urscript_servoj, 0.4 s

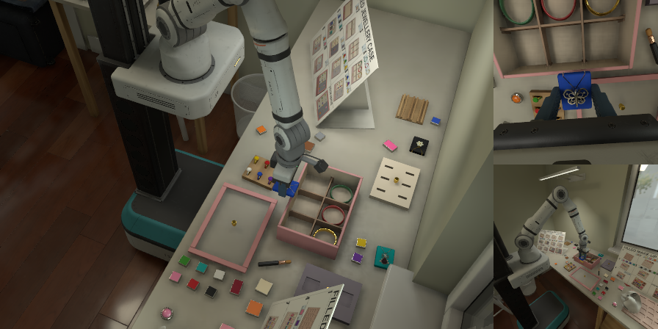R joints 29 40 118 2 23 -31, 460 -218 120, -1 2 -100, 0 -100 -2, 47. Torso joints 581. Base. Camera 677 -993 1279, -24 55 -80, 92 39 0
servoj([0.5044, 0.7010, 2.0601, 0.0315, 0.4008, -0.5333])
rq_move(147)
set_torso([0.581])
set_base([0.000, 0.000, 0.0000])

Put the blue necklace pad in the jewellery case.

servoj([0.2986, 0.7532, 2.0028, 0.0725, 0.4029, -0.3654])
rq_move(170)
set_base([0.000, 0.000, -0.0001])
